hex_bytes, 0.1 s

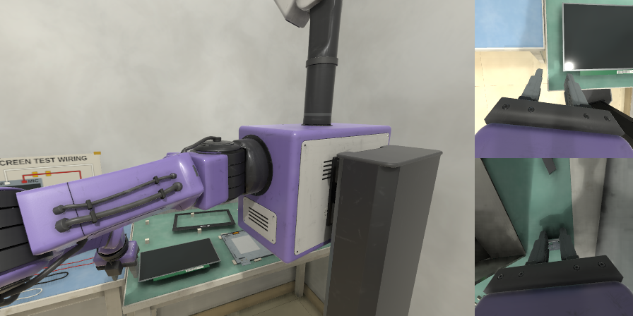R 512 524 1174, -1 100 1, 92 0 39, 24. L -324 462 551, -8 91 42, 98 0 19, 44. Base. Camera 538, 0 21 98, 100 -1 0

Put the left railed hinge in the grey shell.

800800800800800800CC9800800800800800800879800800800
